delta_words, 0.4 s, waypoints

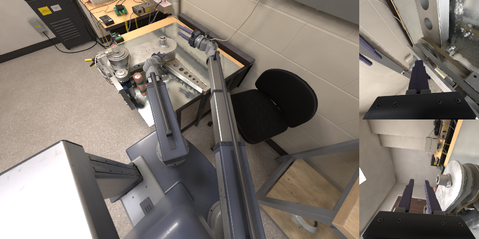R 3 418 834, -77 -10 64, -8 100 6, 28. L -106 527 750, 21 36 91, -56 81 -19, 0. Camera 1415, 0 89 45, 100 0 0

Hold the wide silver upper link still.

R down 12 tipaway 0 L down 12 tipaway 0 open 1
